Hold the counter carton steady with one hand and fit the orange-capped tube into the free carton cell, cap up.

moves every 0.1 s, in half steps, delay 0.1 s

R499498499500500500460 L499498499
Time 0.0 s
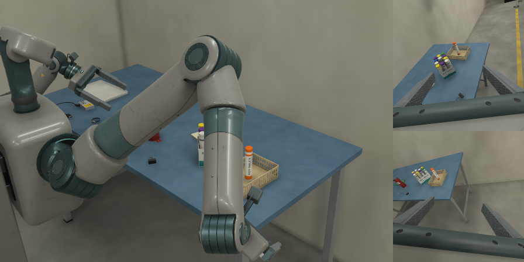C530 R524687455530558576568542440128e501591467 L416685642585550482469520407128e299713652

R499498499495490486460 L507508502
R499498499486474467460 L522522507499496499500
R499498499475454439474 L547546514496494498500
R499500499466434415500 L573570521494490497500
R499500499459422397500 L591588526493488495500
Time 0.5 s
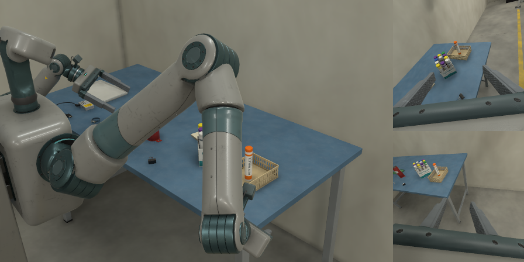C530 R524687455530558576586517452062e498589464 L421691644586549483471518406128e302716651

R499500499455416390500e458464460 L602598529492486494500
R496498498453414389500 L606602531492484494500
R496496498453414389500 L609604531490482495500
R496498498453414389500 L609606531490482495500
R499498499453414389500 L610608533490482495500
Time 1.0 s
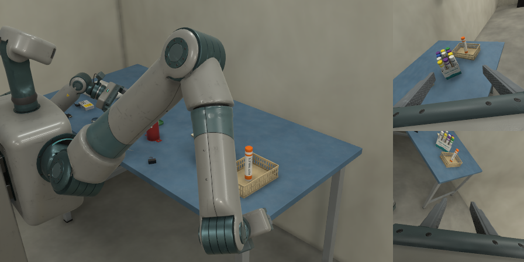C530 R524687455530558576587451503062e492584458 L439708649588545488480514403128e312728647

R499498499455414387500e449472446 L610608533489480494500
R499498499455414387500 L609608534489478494500
R499498499453414389500 L607604533488478492500e591578431
R497498497455416390500e454482455 L603602531488478492500
R499498499455418393500e470488473 L599600526489480494500
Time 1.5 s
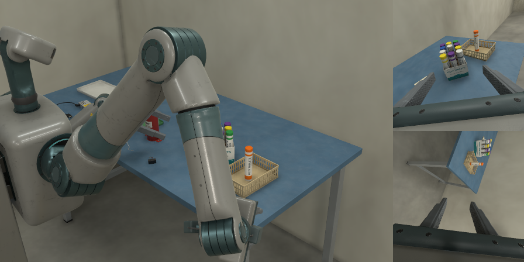C530 R524687455530558576516418556062e482579448 L461728656591541496493506400128e328743637

R497498500456418394500 L596602523490482495500
R497498500456420394500e484494485 L590596519493484495500
R497498500456420394500e481494479 L576582512494488497500
R497498500457424399500 L555562507
R505502509455444417500e489486518 L534540505499494499500
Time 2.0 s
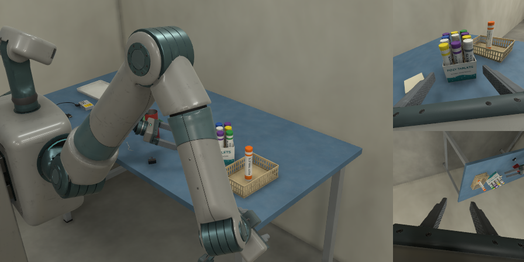C530 R524687455531558575429461559062e476576441 L479747660593538503503500400128e344753625

R516506518454468440500e510482574
R531514534454488458500e538484632
R547518552455496468500e554494664
R562520566459496472500e551502661
R573522572462494475500e538506646
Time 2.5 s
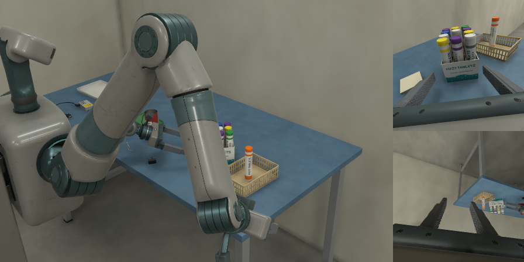C530 R531689461540567562415503552062e481574461 L481750661593537504505500400128e346754623

R581520575463492477500
R587518575466488477500
R592514578467486478500
R596514580470482479500
R599512583470480479500e523532606
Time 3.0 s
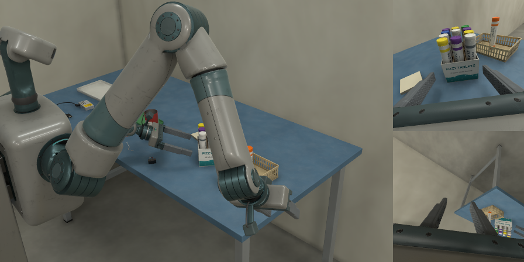C530 R548693476546574549413527541062e486577485 L481750661593537505505500400128e346754623

R601512582473478479500e523536598
R599510580473476479500e525544593
R599510580476474479500e532564616
R596510580476470479500e537586634
R594512580477468478500e539604642
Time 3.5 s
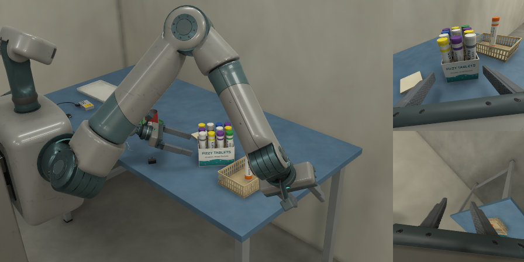C530 R565696490548576544413543523062e489583500 L481750661593537505505500400128e346754623

R589514578477466478500e537618639
R582516577479466476500e534640642
R574516573480464475500e532674646
R566518573482464474500e528702642
R558520574482462474500e523724627
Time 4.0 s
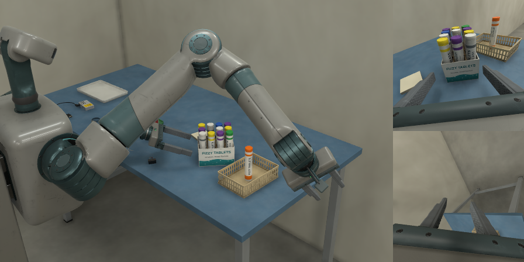C530 R583699505550575544419558494062e497613532 L481750661593537504505500400128e346754623

R551520575483460472500e517726600
R541522573483458472500e512724573
R533522573483456472500e504718550
R523524571485456471500e500708530 Le503496500
R516524572485456471500e494694514
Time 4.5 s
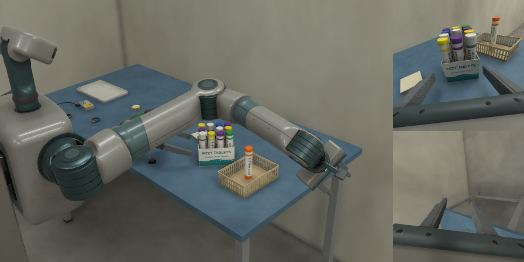C530 R592703519550572548435568466062e499654547 L481750661593537504505500400128e346754623

R508524571486456470500e490686498
R500522572486456470500e485678486
R492522575486456470500e481664479
R483522577486454470500e476654473
R475522579488454468500e472644469
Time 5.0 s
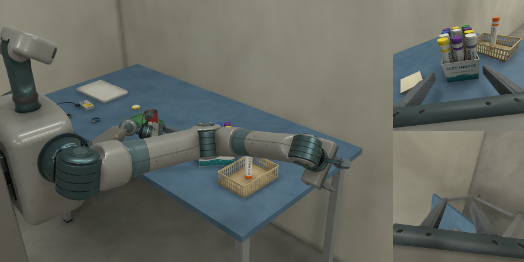C530 R592708533548569555461572443062e496687546 L481750661593537504505500400128e346754623

R469518582488454468500e471634464
R462518586488456468500e467626463
R456516588488456468500e465616461
R448514595488456468500e461608463
R440512600488456468500e460600461
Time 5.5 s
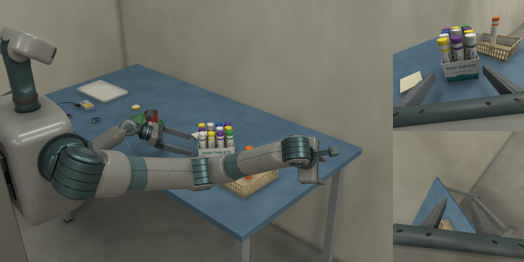C530 R585713550544565561494570429062e489711540 L481750661593537504505500400128e346754623

R432510604486456470500e458592462
R426510609486456470500e460584461
R422508611485456468500e462574461
R419506613485458468500e467568460
R416504613485458468500e477562451
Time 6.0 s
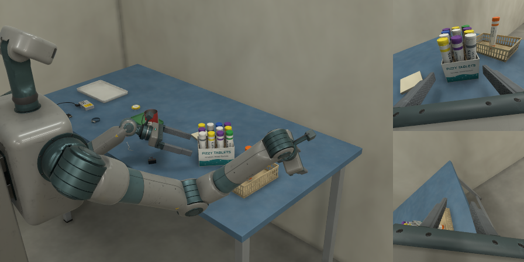C530 R573715569539564566525561425062e483724534 L481750661593537504505500400128e346754623

R413502613482458468500e492554437
R411500613480458469500e508544428
R411502610480460469500e525530423
R411502607479460471500e539514424
R410502603477460472500e553494431
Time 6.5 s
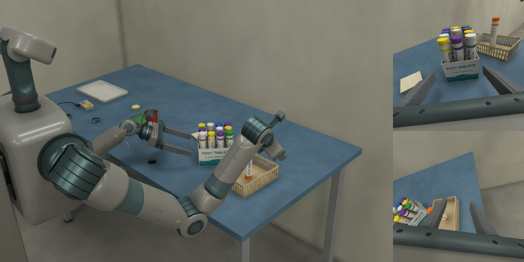C530 R555717593534566567558541429062e482735521 L481750661593537504505500400128e346754623

R411502599475462472500e560476444
R415502590473462473500e565460458
R424502580472462474500e570444470
R436500566470462476500e575430478
R451500547467464476500e579418480
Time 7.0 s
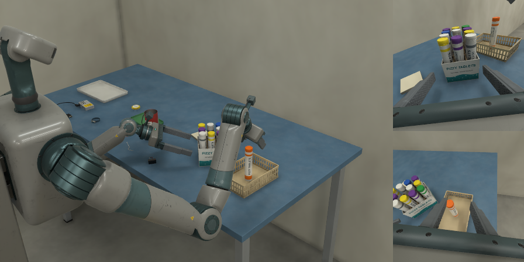C530 R540718609531572562577519440062e491731514 L481750661593537504505500400128e346754623

R464498529467466478500e579410483
R479496513475476485500e559428488
R493494504
hold
hold
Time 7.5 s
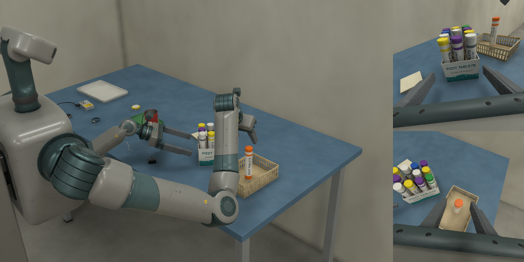C530 R534719614529579554588500452062e503717511 L481750661593537504505500400128e346754623

hold
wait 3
R499496496 L497496497
R499494496
hold
hold
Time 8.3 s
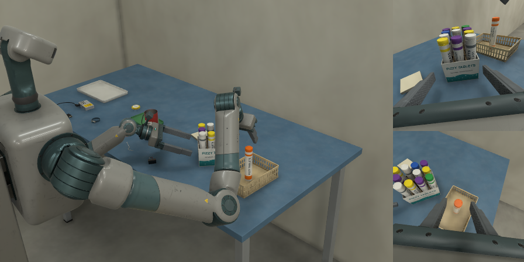C530 R535718614529579554588500453062e504716511 L481750661593537504505500400128e346754623

L500496497
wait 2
R501510501e507494493 L510512493
R503522506500502500500e514488485 L525526489500502500500
R507538510500504500500e518484481 L545536487
R508550515500506500500e515486484 L559536488
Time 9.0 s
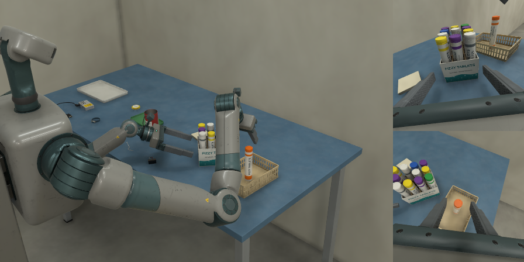C530 R535721615530579554588500452062e505715509 L484753660593537504504500400128e348755622

R512550516e508494490 L568530492
R510544518 L572522497
R510534518 L567518499
R508526515 L559512500
R504518510 L540508499
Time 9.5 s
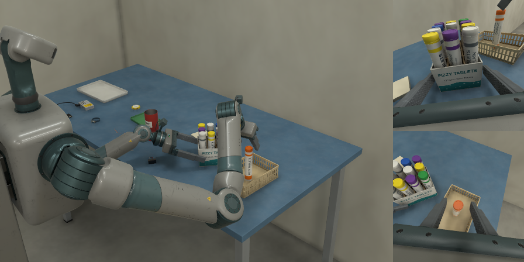C530 R537730619531579553587500450062e506715508 L497758659593537503504500400128e360754621

hold
hold
R499498499
hold
hold
R499498499500500500460 L499498499500500500478
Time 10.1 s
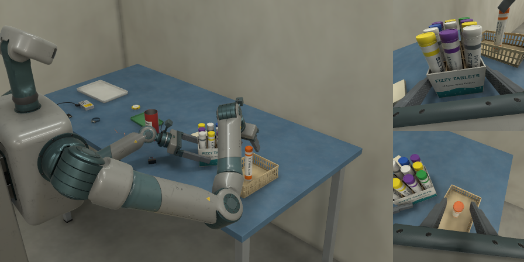C530 R538731620531579553587500450062e506715508 L500758659593537504504500400128e362754621

R499498499500500500460
R499498499500500500460
R499498499500500500490
R499498499500500500490
R499498499500500500490 L499498499500500500496
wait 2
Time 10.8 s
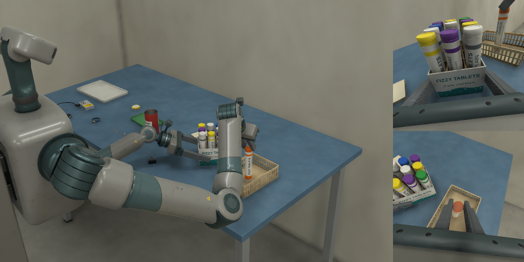C530 R538731620531579553587500450028e506715508 L500759659593537504504500400109e362754621

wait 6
R494480503
R488458508500502500500
R479424522500504500500
R470396532500506500500
R464378541500510500500e502434579
R458370546500514500500e495426590
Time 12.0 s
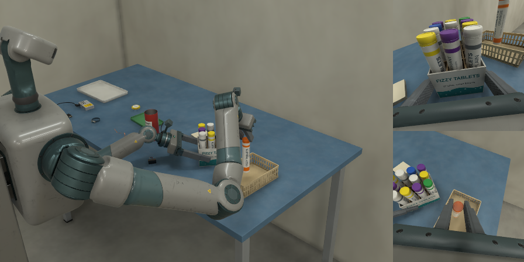C530 R534718624532579552585500448028e507708516 L500759659593537504504500400109e362754621

R453372553500516500500e486422598
R444378561500516500500e479418602
R435392572501514499500e467420607
R426410583501514499500
R417434593501512499500
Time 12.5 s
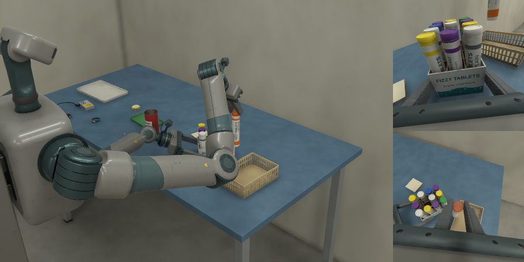C530 R524696636537579549580500440028e503693535 L500759659593537504504500400109e363754621

R411456602500512497500
R408476604501510499500
R411490602501510499500
R423498585501510499500
R440500565
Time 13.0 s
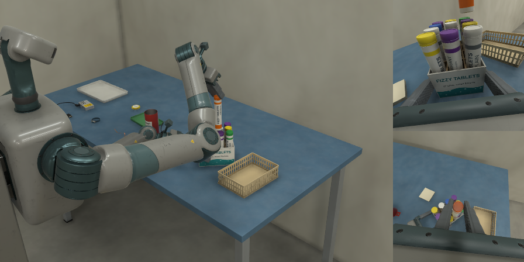C530 R508691656541579546575500434028e490684553 L500759659593537504504500400109e363754621

R463500539
R481498517
hold
hold
hold
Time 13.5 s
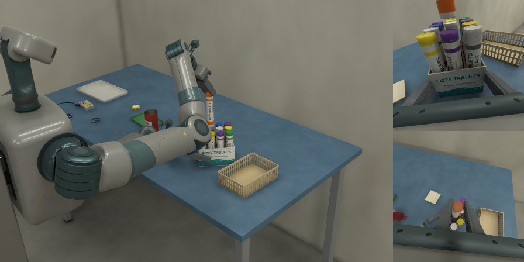C530 R503692661542579546574500433028e485682558 L500759659593537504504500400109e363754621

R499514496e494514503
R499532496
R499546496
R500548497
R500536497
hold
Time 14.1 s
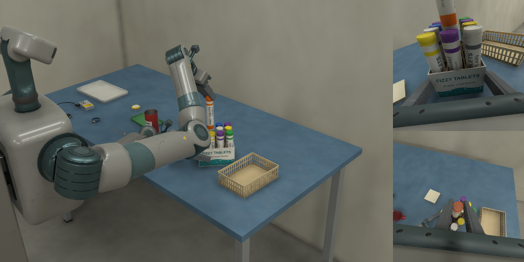C530 R503698661542579546574500433028e485686557 L500759659593537504504500400109e363754621

hold
hold
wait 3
R500496494
hold
hold
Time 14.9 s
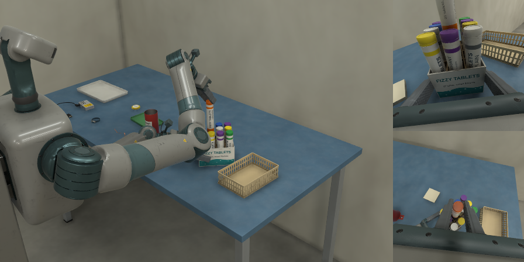C530 R503700661542579546574500433028e485688556 L500759660593537503504500400109e363754621

hold
hold
R500518497
R500540497
R500558497
R500564497
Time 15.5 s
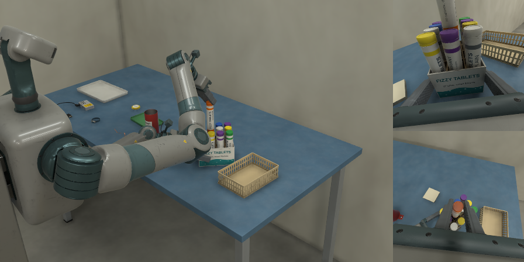C530 R503704661542579545574500433028e485691555 L500759660593537503504500400109e363754621

R499564496
R499564496
R499574496
R500586497
R500586497e485552486
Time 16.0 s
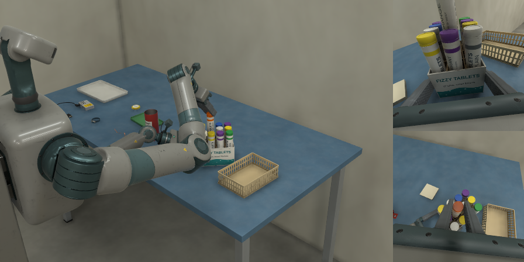C530 R503717661542579546574500433028e484699552 L500759660593537503504500400109e363754621

R499576496
R497558497
R497542497
R497526497
hold
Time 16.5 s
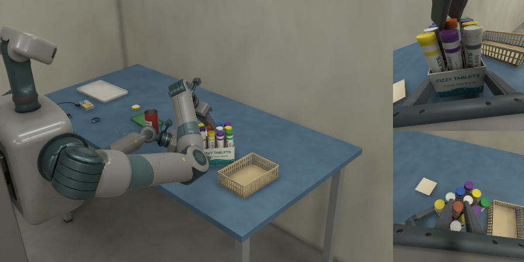C530 R503730661542579545574500433028e482706550 L500759660593537503504500400109e363754621

R500504497
hold
hold
R500500497499500501510
hold
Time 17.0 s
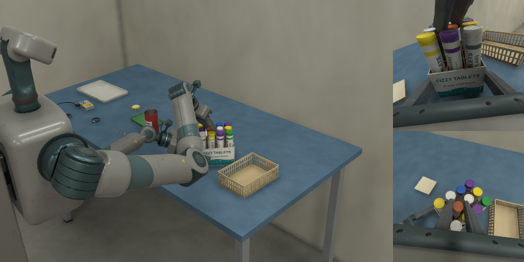C530 R503731661542579545574500433038e482706550 L500759660593537503504500400109e363754621

hold
hold
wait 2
R500480497
R499460496
R492432488
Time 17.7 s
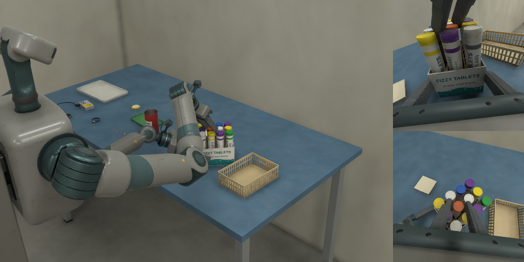C530 R503731661541579545574500433038e482705551 L500759660593537503504500400109e363754621

R481412479
R469400466
R463398456
R464412457
R471434464
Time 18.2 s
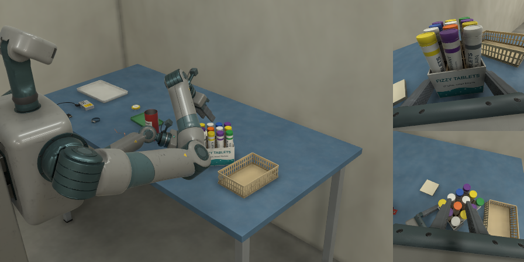C530 R499714656541579545574500433038e485699551 L500759660593537503504500400109e363754621

R481458476
hold
hold
hold
hold
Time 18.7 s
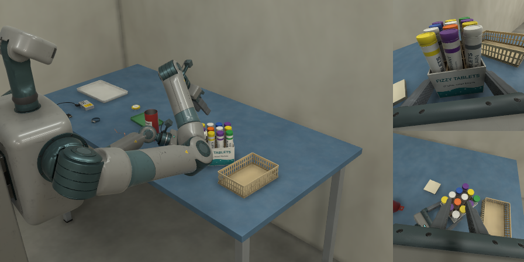C530 R496708653541579545574500433038e486697552 L500759660593537503504500400109e363754621

L500498497500500500519
hold
hold
hold
hold
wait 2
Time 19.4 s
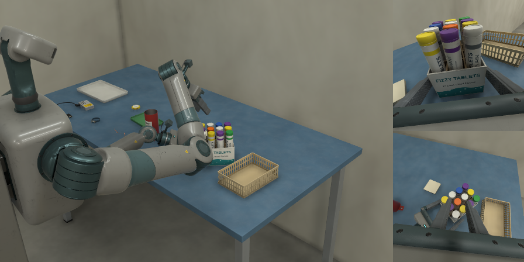C530 R496708653541579545574500433038e486697552 L500759660593537503504500400128e363754621

hold
L500496497
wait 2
L480492496
L461486495
L431478495
L408470494
L394458493
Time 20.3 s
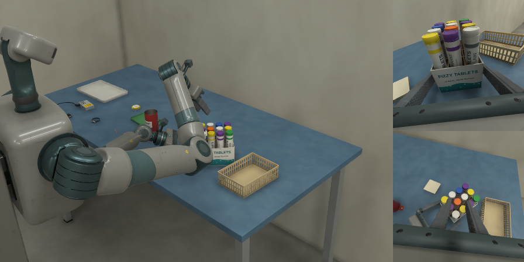C530 R496708653541579545574500433038e486697552 L492756659593537504504500400128e355755621

L390448494
L404448492
L427454493
L454470493
hold
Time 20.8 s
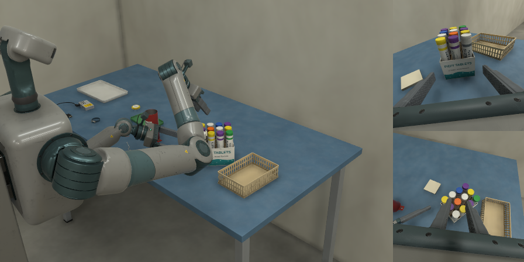C530 R496708653541579545574500433038e486697552 L476748658593537504504500400128e342754623

hold
hold
hold
hold
hold
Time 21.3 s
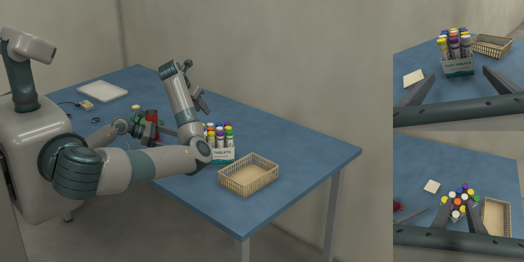C530 R496708653541579545574500433038e486697552 L474747658593537503504500400128e339754624

hold
hold
hold
hold
